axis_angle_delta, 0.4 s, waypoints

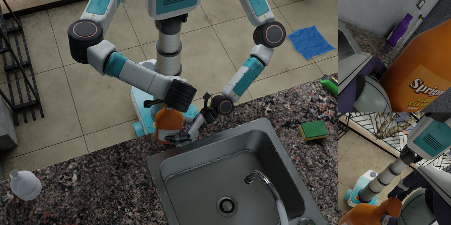R 466 -184 1229, 1 -1 -100, -97 25 -1, 29, tips 17 24 122, 23 67 123, 5 70 123, -13 59 119, -28 63 108. L 475 -176 1011, -39 -88 -26, -91 41 0, 54, tips 14 -8 124, 22 -76 123, 4 -77 124, -13 -76 120, -27 -73 108. Camera 1021 -416 2249, -44 19 -88, 35 94 2

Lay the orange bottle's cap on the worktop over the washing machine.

right position: 1.0 -6.5 0.4; rotation: -0.21 -0.33 -0.92 27.4; gripper: 1.4; thumb: 0.5 4.3 -2.2; index: -0.3 -2.9 -1.1; middle: 0.0 -1.8 -0.8; ring: 0.0 -0.1 0.0
left position: 0.0 0.0 0.2; gripper: 3.9; thumb: 0.2 -4.9 -1.8; index: -0.1 2.9 -0.7; middle: 0.1 2.1 -0.7; ring: 0.1 0.8 -0.1; little: 0.1 0.3 0.0
